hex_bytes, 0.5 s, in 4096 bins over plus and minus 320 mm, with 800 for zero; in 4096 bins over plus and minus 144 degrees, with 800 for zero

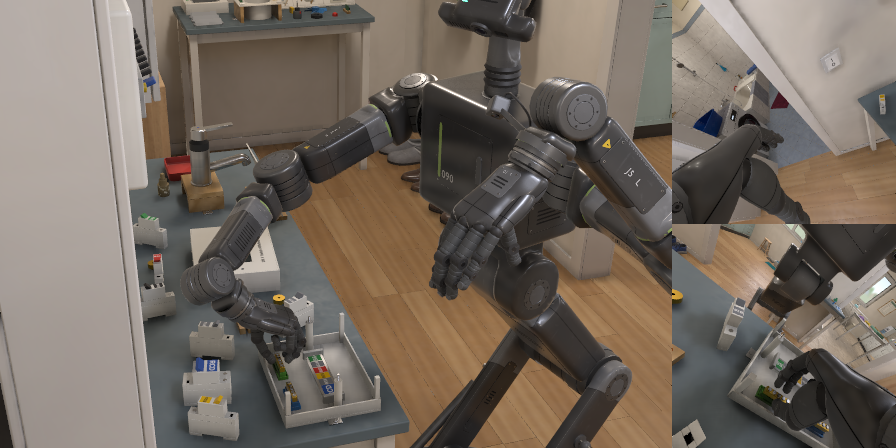R -98 951 1350, 9 100 2, 96 -9 28, 14, tips 15 32 124, 24 61 125, 7 61 125, -10 41 62, -22 40 56. L 177 544 959, 0 100 1, 86 0 51, 96, tips 15 12 123, 21 -106 124, 4 -106 125, -13 -107 122, -28 -104 102. Base. Camera 991, 0 45 89, 100 -1 0

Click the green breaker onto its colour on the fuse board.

7F982C62F800800800D4F7FF7F38038008098008008088008018008118007FB815800800800800800800000800800800800800800800800800800800800800800800800800800
